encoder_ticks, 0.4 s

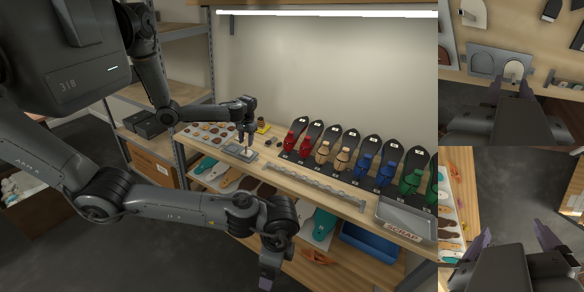R joints 31 -8 -14 57 1 -89 16, 584 -90 115, 0 0 -100, 0 -100 0, 94. L joints 1 4 24 92 39 -96 11, 367 472 90, 0 0 -100, 96 -27 0, 40. Torso joints 613. Base. Camera 577 -374 699, -32 75 -59, 93 36 -4
2400,1952,1891,2691,2054,1041,2225,94,2057,2097,2325,3095,2497,960,2169,40,613,0,0,2048

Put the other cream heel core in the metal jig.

2399,1952,1891,2692,2054,1041,2225,94,2079,2114,2457,3059,2466,963,2102,40,613,0,0,2048
